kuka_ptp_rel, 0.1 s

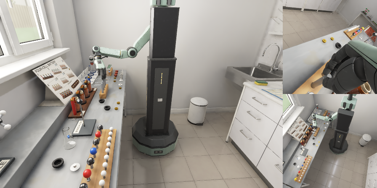R joints -99 37 64 38 -106 -92, -126 550 153, 0 0 -100, -94 -34 0, 6, tips 20 44 148, 30 67 150, 8 69 150, -13 49 71. Torso joints 739. Base. Camera -1492 292 627, 90 -7 -44, -7 -100 1

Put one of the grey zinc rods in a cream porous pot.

PTP_REL {A1 0.25, A2 -2.04, A3 4.33, A4 -0.02, A5 1.70, A6 6.01}
GRIP(0.0)
SET_ring({ring_x 0.0, ring_y 0.4, ring_z -1.5})
